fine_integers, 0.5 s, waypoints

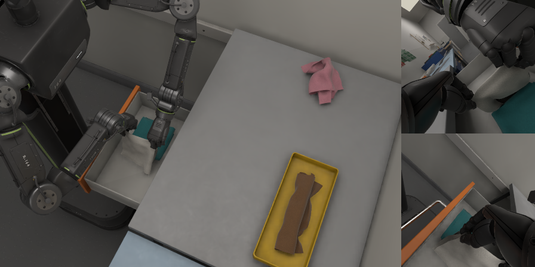R 255 4 839, 0 -16 -99, 0 99 -16, 0, tips 11 30 105, 20 41 105, 6 42 105, -9 36 47, -18 35 43. L 376 3 839, 0 -16 -99, 0 99 -16, 0, tips 12 -30 106, 19 -42 105, 6 -42 106, -8 -36 47, -18 -35 43. Base. Camera 806 -534 2172, -20 42 -88, 91 41 -1
25484,363,83868,5,-31284,2479,0,1145,2965,10517,1985,4084,10516,618,4245,10541,-885,3604,4678,-1826,3472,4262,37624,307,83853,29,-31278,2564,0,1180,-3016,10551,1936,-4151,10535,553,-4240,10617,-849,-3611,4723,-1828,-3486,4279,0,0,0

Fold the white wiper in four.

25522,3674,83868,6,-31359,1904,0,1368,4428,10034,1870,3609,10344,466,3845,10277,-905,3625,4652,-1789,3471,4257,37661,3618,83853,24,-31341,2008,0,1405,-4499,10073,1806,-3504,10300,484,-3505,10250,-802,-3489,4754,-1781,-3413,4324,19,-4,0
